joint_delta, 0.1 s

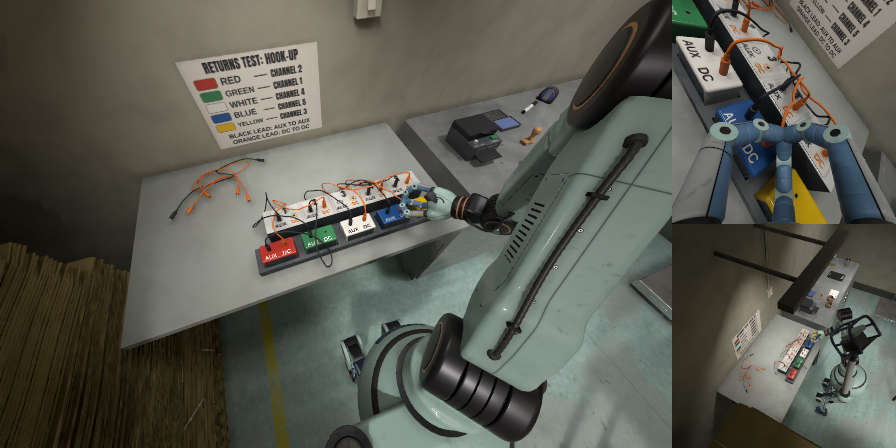R joints 49 27 135 91 68 -81, 382 -137 966, 73 50 -46, 60 -79 10, 0, tips 0 -8 132, 3 3 134, -7 4 134. Torso joints 268. Base. Camera 38 189 1503, 51 -17 -85, -31 -95 0

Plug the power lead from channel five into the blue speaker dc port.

R499513495504498492526t500520482i472483466m526485469 B500500500
